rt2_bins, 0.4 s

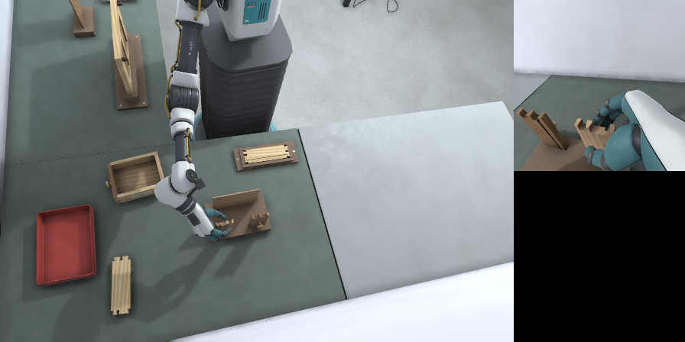R 658 -258 922, 5 71 -70, 100 -7 0, 30, tips 15 24 124, 24 69 125, 6 70 125, -10 40 66, -21 39 60. Base. Camera 941 -370 2078, -35 22 -91, 29 95 11

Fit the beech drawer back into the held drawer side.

0 128 128 128 128 128 128 217 128 132 128 128 123 128 128 123 128 128 128 128 128 128 128 128 128 128
